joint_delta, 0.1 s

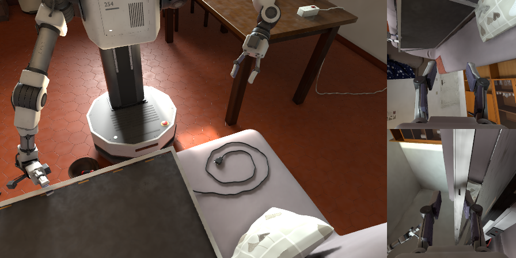R joints 58 29 50 -39 107 -76, 578 -471 543, 91 33 25, 27 0 -96, 37. L joints 144 20 93 47 -40 -112, 664 253 926, 44 -60 -66, 85 51 10, 53. Torso joints 469. Camera 1263 -254 1465, -59 33 -73, 43 90 7

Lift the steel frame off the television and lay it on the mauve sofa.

R490495473512489513480
